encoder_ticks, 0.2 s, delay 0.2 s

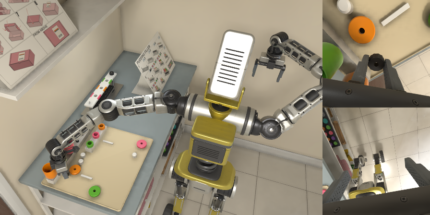R joints 144 40 -112 102 -48 97 -123, 366 -171 415, 0 0 -100, 0 -100 0, 110. L joints 109 112 84 42 -94 -77 161, -313 639 74, 0 0 -100, -73 -68 0, 30. Torso joints 429. Base. Camera -845 -34 1250, 68 23 -70, 34 -94 2
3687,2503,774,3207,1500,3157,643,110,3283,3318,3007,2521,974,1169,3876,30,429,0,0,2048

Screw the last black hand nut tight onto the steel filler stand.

3686,2502,774,3205,1500,3157,643,110,3166,3213,2979,2652,1039,1034,3795,20,429,0,0,2048
